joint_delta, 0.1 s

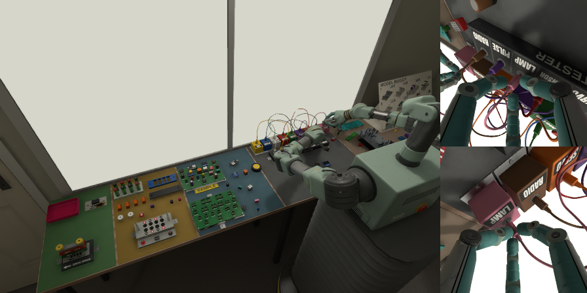R joints 67 49 -80 71 88 -36 2, 706 -331 81, 66 28 -69, 59 38 71, 10, tips 0 -10 143, 14 5 145, -13 6 145. L joints 62 2 -80 74 51 -62 50, 615 -163 59, 53 -45 -72, -49 53 -69, 23, tips 0 19 147, 16 -10 146, -17 -11 147. Torso joints 426. Base. Camera -318 757 1099, 70 -25 -67, -35 -93 -2

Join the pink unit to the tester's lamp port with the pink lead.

R509503501507502488509499t500500500i499500500m501500500 L508500504507511488504498t500500500i500500500m501502500 B500500500
